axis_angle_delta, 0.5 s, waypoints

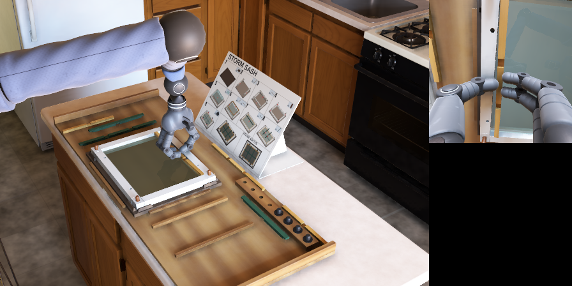R 775 -112 49, 1 0 -100, -100 1 -1, 5, tips 0 -15 159, 15 12 160, -15 12 160. Base. Camera -60 -1521 1150, 48 69 -54, 82 -57 1

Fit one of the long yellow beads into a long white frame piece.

position: 0.7 0.0 -0.1; rotation: 0.02 -0.23 -0.97 2.0; gripper: 0.0; thumb: 0.0 0.6 -0.3; index: 0.0 -0.6 -0.3; middle: 0.0 -0.4 -0.2
base: 0.0 0.0 0.0
